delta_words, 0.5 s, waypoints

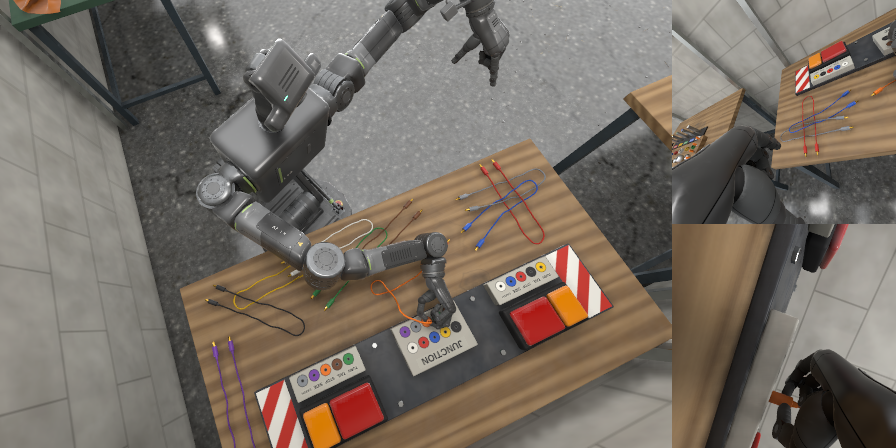R 217 893 -4, -51 35 -79, 83 -5 -56, 0, tips 16 36 106, 19 57 108, 6 45 63, -10 43 56, -22 42 51. L 338 645 628, 0 100 0, -75 0 66, 72, tips 15 12 123, 15 -106 124, 6 -44 75, -10 -40 66, -21 -39 59. Base. Camera 1781, -3 95 31, 100 4 0

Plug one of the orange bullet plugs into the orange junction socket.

R down 4 away 1 tipnear 1 tipright 2 close 1t504523483i505476482m500500500r500501499l500500500 L away 1 tipaway 0t500500500i500500500m500500499r500500500l500500500 B500500500
